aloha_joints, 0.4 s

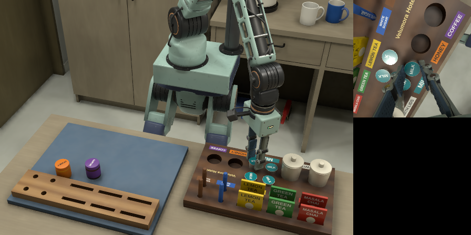R joints -43 30 -2 110 2 40 90, 378 304 63, 0 0 -100, -77 -63 0, 34. Torso joints 338. Base. Camera 1372 365 965, -76 -23 -61, -29 96 0
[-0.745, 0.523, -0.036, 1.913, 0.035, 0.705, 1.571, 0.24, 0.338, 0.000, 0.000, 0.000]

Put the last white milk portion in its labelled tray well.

[-0.745, 0.542, -0.036, 1.919, 0.037, 0.680, 1.570, 0.21, 0.338, 0.000, 0.000, 0.000]
